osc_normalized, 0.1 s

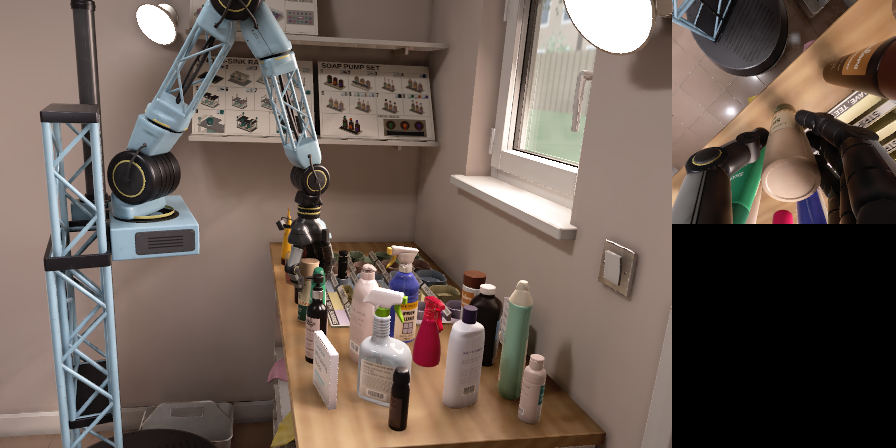R 450 -152 122, 0 0 -100, 85 52 0, 46, tips 0 -31 175, 30 22 176, 0 38 179, -30 26 177. Camera -28 -1454 644, 38 89 -25, 92 -38 4

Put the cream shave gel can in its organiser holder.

[0.093, 0.002, 0.092, 0.000, 0.000, 0.000, 0.59, 0.000, 0.015, -0.006, 0.000, -0.015, -0.005, 0.000, -0.010, -0.005, 0.000, -0.011, -0.005]
